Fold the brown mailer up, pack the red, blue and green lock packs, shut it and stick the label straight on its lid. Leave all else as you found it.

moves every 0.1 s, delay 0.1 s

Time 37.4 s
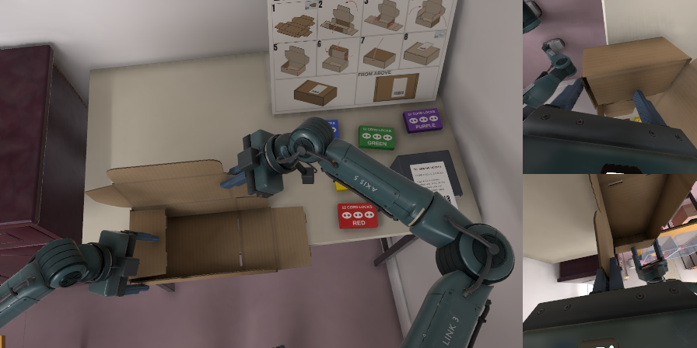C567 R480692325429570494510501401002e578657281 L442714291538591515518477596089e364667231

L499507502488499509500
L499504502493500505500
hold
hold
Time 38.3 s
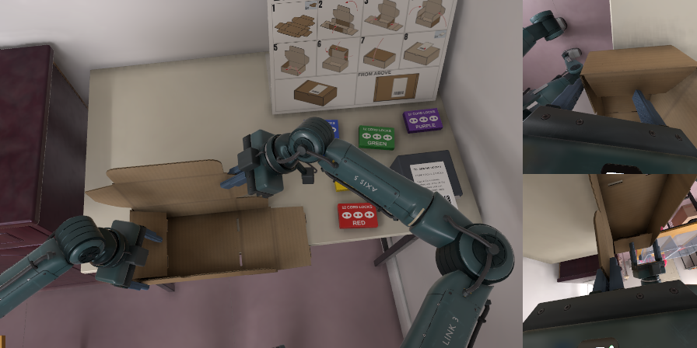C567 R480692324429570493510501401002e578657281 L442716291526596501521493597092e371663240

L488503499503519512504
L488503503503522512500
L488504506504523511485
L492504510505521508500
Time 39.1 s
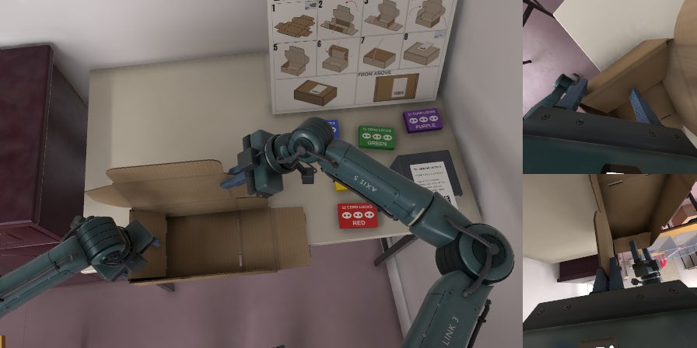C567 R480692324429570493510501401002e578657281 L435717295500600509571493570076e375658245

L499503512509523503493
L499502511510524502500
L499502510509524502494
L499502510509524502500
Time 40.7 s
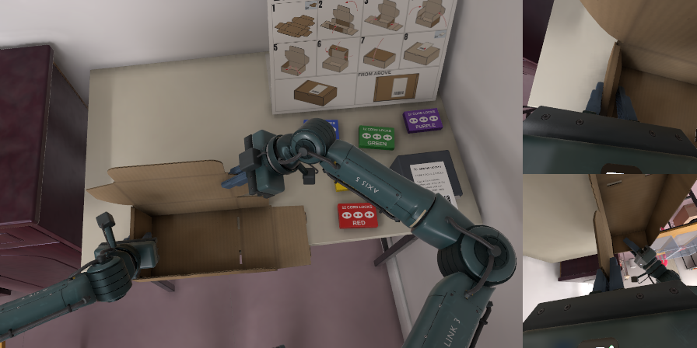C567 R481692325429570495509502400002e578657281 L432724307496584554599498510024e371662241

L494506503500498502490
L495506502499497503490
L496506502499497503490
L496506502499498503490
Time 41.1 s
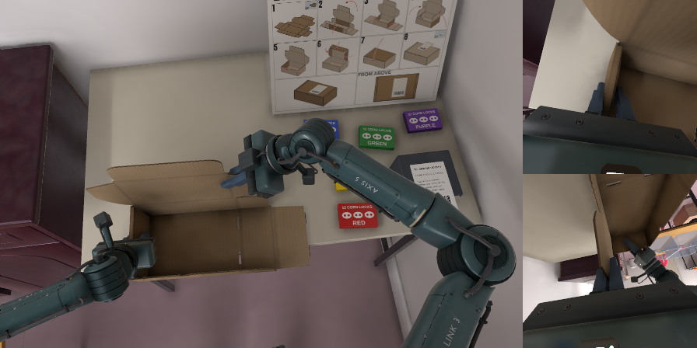C567 R481692325429570494509502400002e578657281 L432724307497584555599498510020e370662240

L497506502499498503491
L497506502499498503491
L498505502499498502492
L499504502499498502493
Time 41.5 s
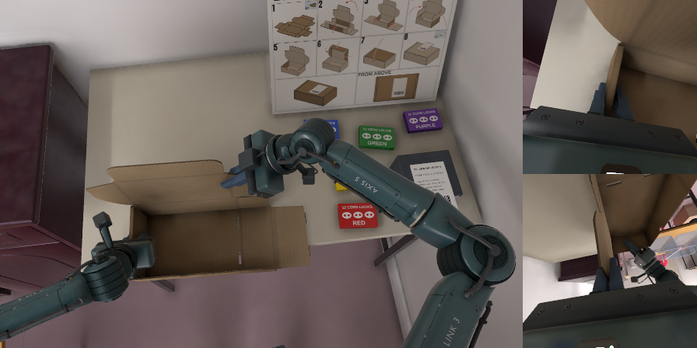C567 R481692325429570494509502400002e578657281 L431724307496583555599498510015e370662240

L499503502499498502493
L500503502499498502494
L501503502499498502495
L501503502499498501495
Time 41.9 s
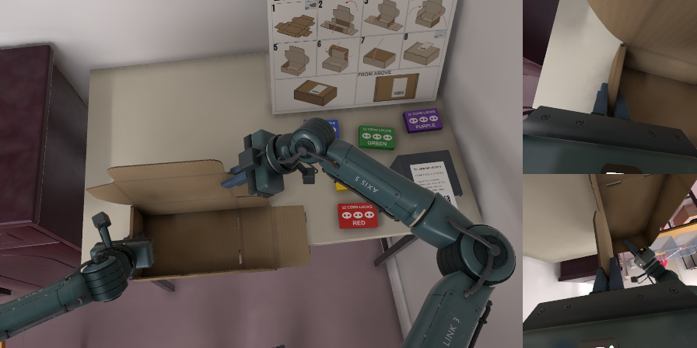C567 R481692325429570494509502400002e578657281 L430724307495583555599499510009e370662240

L501503502499498501495
hold
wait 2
L501507502499498501507
L501510502
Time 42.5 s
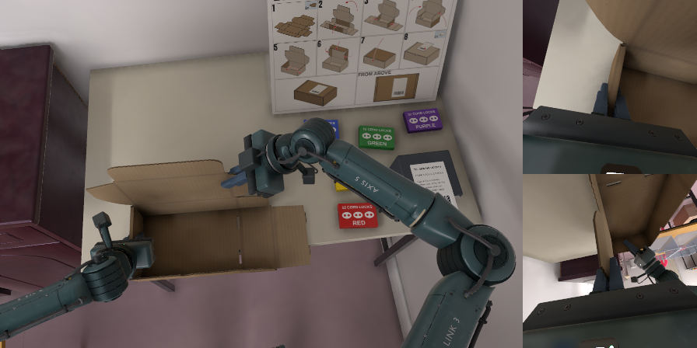C567 R481692325429570494509502400002e578657281 L430724307495583555600499510009e370662240

R497505498 L501514502
L501516501
L501517500e507506505
L501516500e507506505
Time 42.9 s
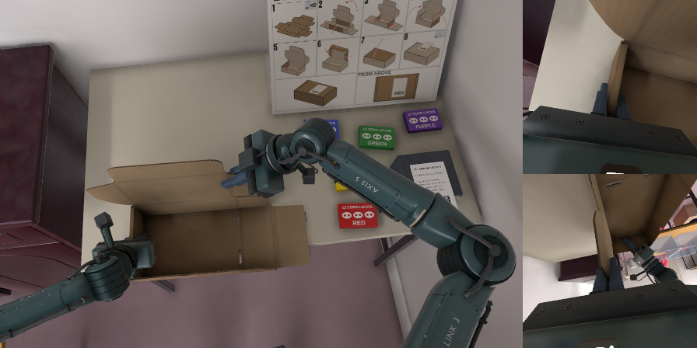C567 R481692325429570495509502400002e578657281 L430726308495584555600500509010e370663240

L501518500e506507504
L501520500
hold
L501519500
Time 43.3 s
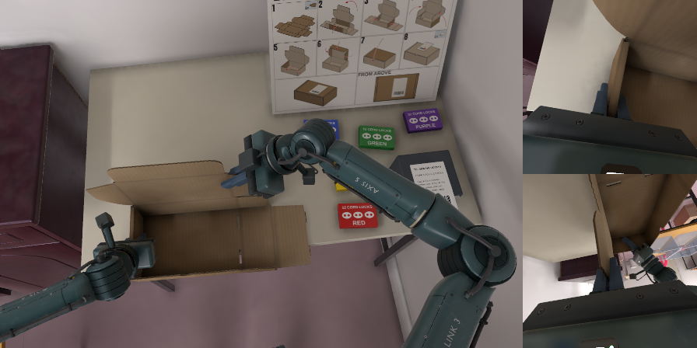C567 R481692325429570495509502400002e578657281 L430727308495584554600499510010e371663240

hold
hold
hold
hold
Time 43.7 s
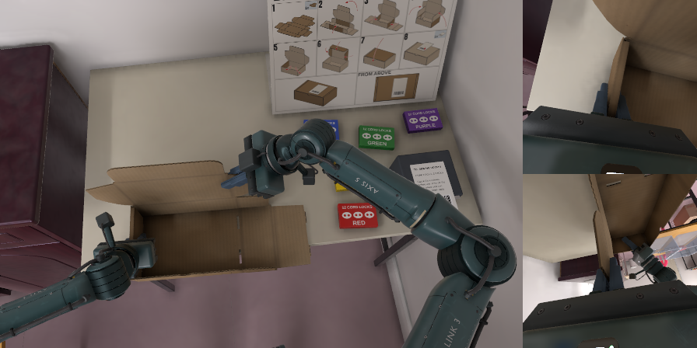C567 R481692325429570495509502400002e578657281 L430727308495584554600500510010e371663240

hold
R498502500 L501513501501497501492
R499501501496499499500 L501509502
R499501507490500499500 L501508502502497501504
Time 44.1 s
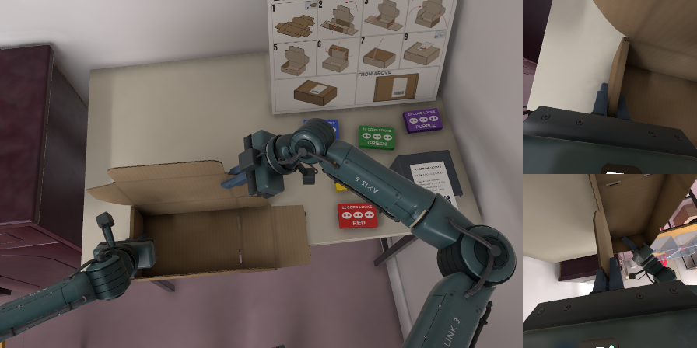C567 R481692325429570494510501400002e578657281 L430727308495585553600500510009e371663240

R499502513484501498500
R498504516480501498500 L501508502
R498504514482500498512
hold
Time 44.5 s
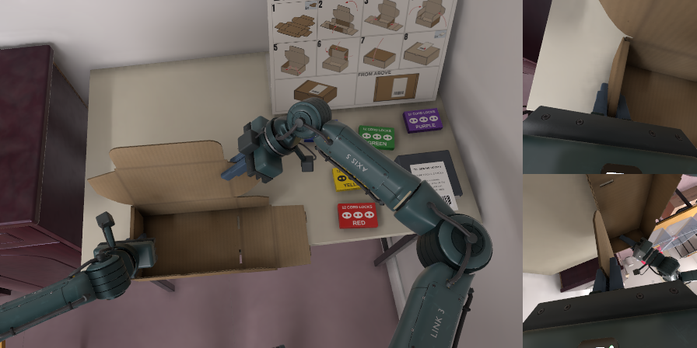C567 R481692330430569480508480402003e571657285 L431727308495585553600499510009e371663240

R500500500501500500522 L501508502502498501500
R505495494510501501500
R511490492514501501511
R521485497510500501500
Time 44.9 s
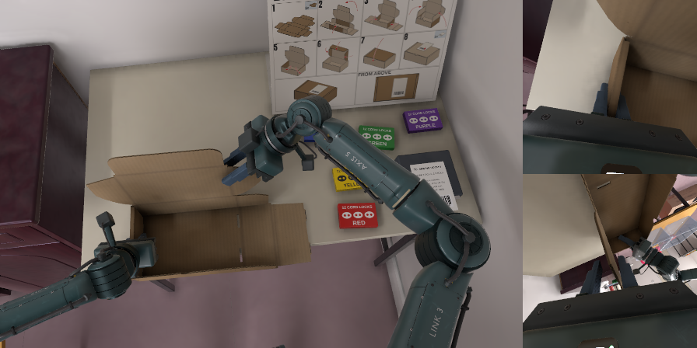C567 R482691329430570483508483402033e570657286 L431727308495585553599499511009e371663241

R530483503504500500507e520490487
R541483506503500499500e521490485
R548487504505500497509e525490481
R548506497513500492500
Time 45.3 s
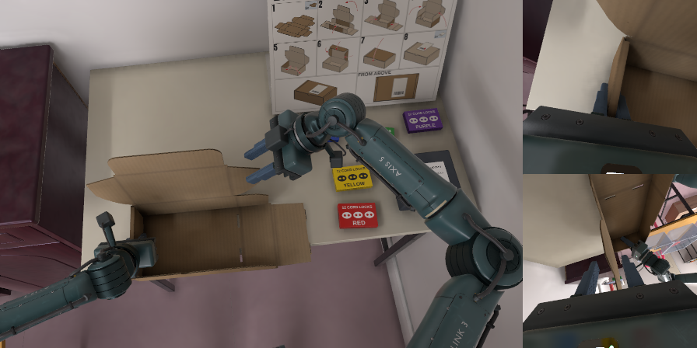C567 R495684329431571489508492401045e580654280 L431727308495585553599499511009e371663241

R542527490520501488505
R530543488523502486500
R516551489521502487500
R498554492517502489500
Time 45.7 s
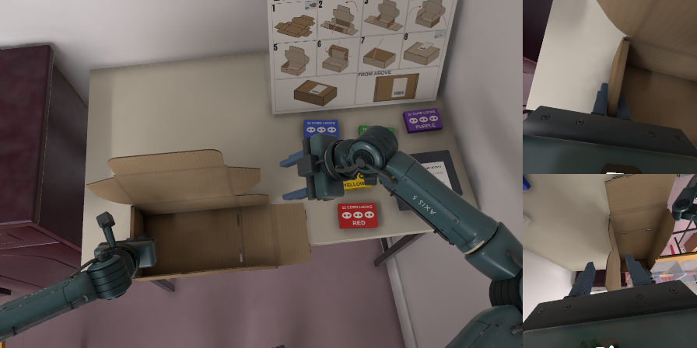C567 R511695325443582512507519402055e593653267 L431727308495585553599500511009e371663241

R485553495513502492500
R476550502508502496500
R474545507503501498500
R478536509
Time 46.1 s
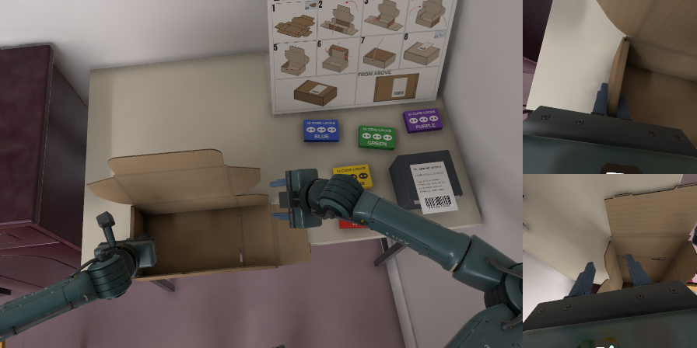C567 R504717323451583526508534406055e593657266 L431727308495585553599500511009e371663241

R484525508
R492513505
hold
hold
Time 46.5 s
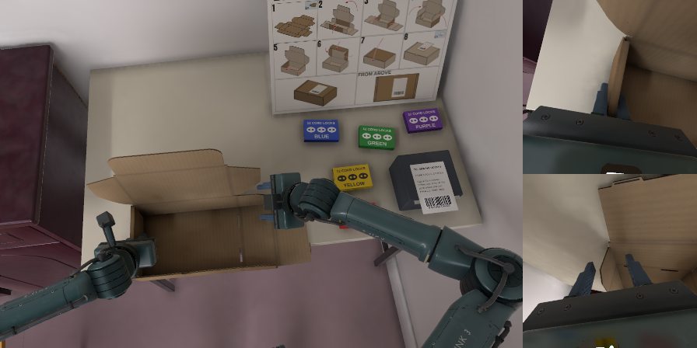C567 R499725326452584526508534406055e587662273 L431727308495585553599500511009e371663241

hold
R503501491501500499500
R505501481501500498500e509494492
R503501475500500497500
R498501476500501497500
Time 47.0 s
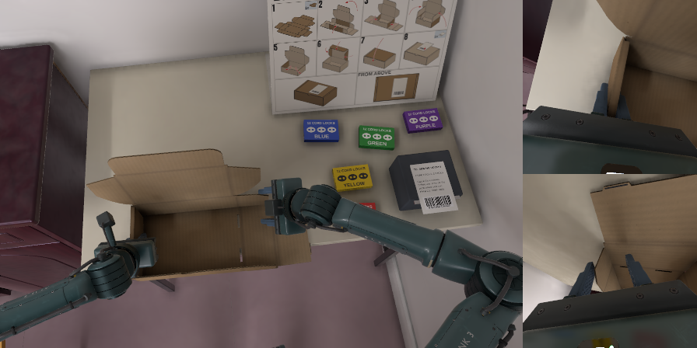C567 R500725322453584527508535407055e589661271 L431727308495585553599500511009e371663241

R493502476500501496500
R489502478500502495500
R484502482500502494500
R480501485500502494500
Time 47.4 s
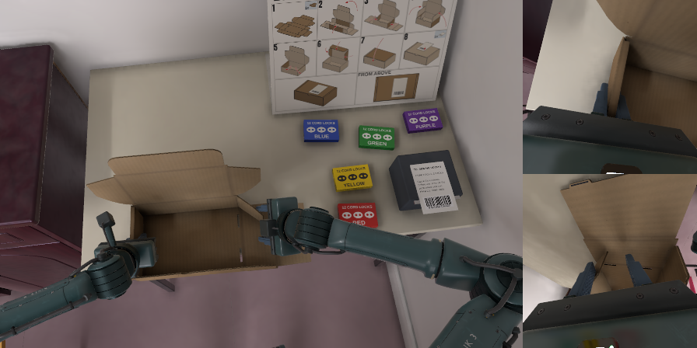C567 R498725312458586528509535407055e589661271 L431727308495585553599500511009e371663241

R477501490500502494500
R476501494500502494500
R475501500500502494500
R475500505500502495500
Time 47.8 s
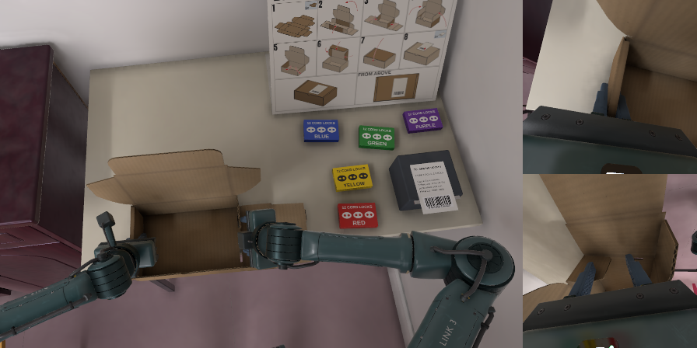C567 R489725307467590530509535407055e580664279 L431727308495585553599500511009e371663241

R477500511500501496500
R479500514500501496500
R484500516500501496500
R489499514500501497491e482495509
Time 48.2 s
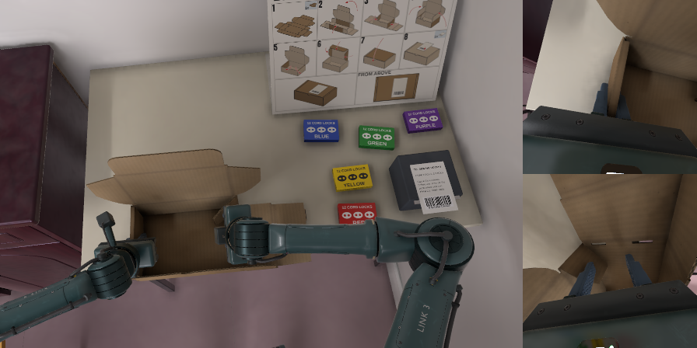C567 R479725310474592531509534406055e567665286 L431727308495585553599500511009e371663241

R497492507
R505483496500500500481
R514475486496499501500
R521470480492499503487
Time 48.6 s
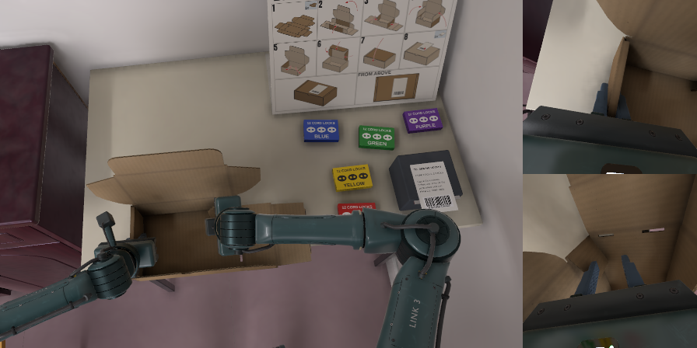C567 R477722313477592531509534406037e564662288 L431727308494585553599500511009e371663241

R527472475488498505500
R530478471486498506490
R529489465487498505500
R527499460489499504492
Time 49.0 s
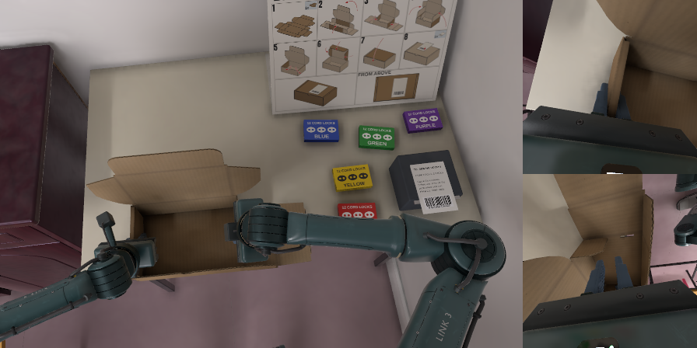C567 R488710303471594517509520402015e578657281 L431727308495585553599500511009e371663241

R526507458490499502500
R524510459491500501494
R517519465492500501500
R509529473494500501500
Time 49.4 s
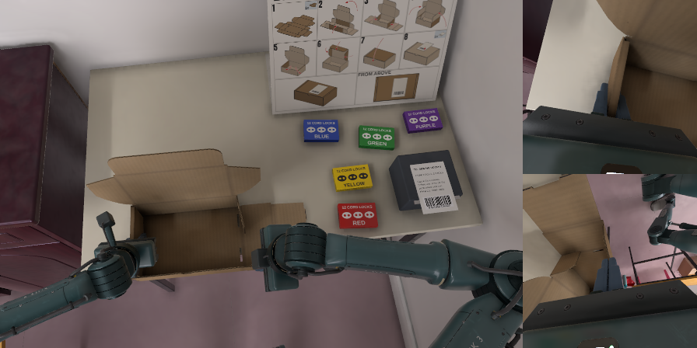C567 R498711285467594503509507401000e590657270 L431727308495585553599500511009e371663241

R500534485
R495530497e496508505
R499518510e495502505
R506506521
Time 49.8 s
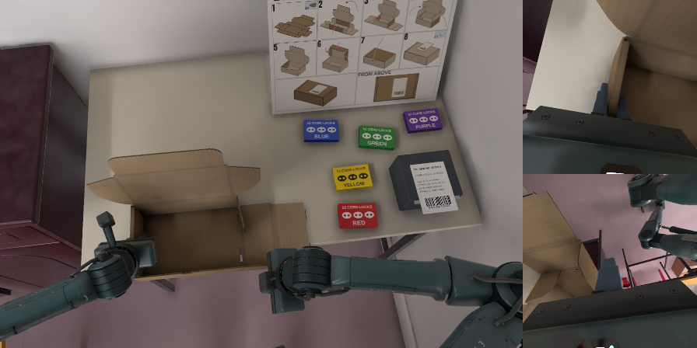C567 R500723278466594498509502400000e592661268 L431727308495585553599500511009e371663241

R509499526
R507498527499500499500
R501499527
R495499527500500498500
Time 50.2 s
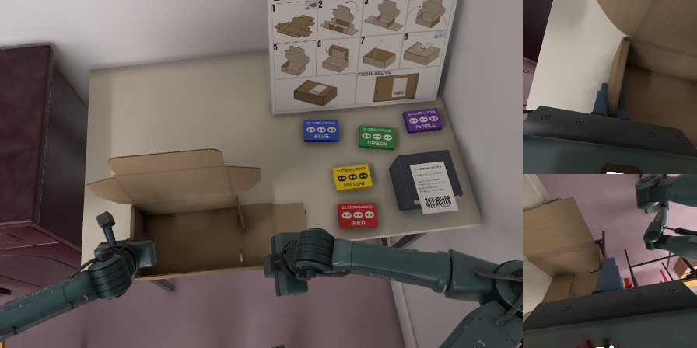C567 R503724287467594498509501400000e592660268 L431727308495585553599500511009e371663241

R488499525501500498500
R483498523502500497500
R479499517503500497500
R476500512503500497500
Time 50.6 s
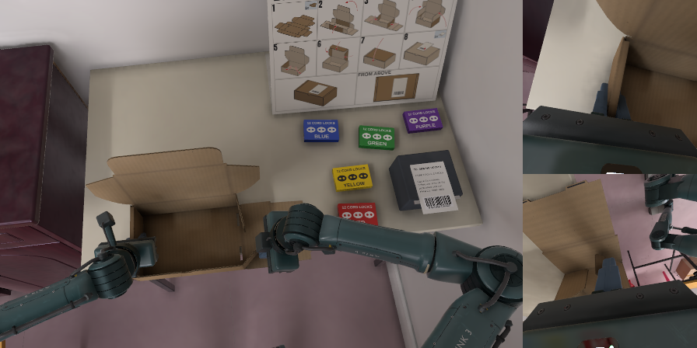C567 R498724297470595499510502400000e585661274 L431727308494585553599500512009e371663241

R474500506502500497500
R473500502502501497500
R474501495502501497500
R477502489502500497500
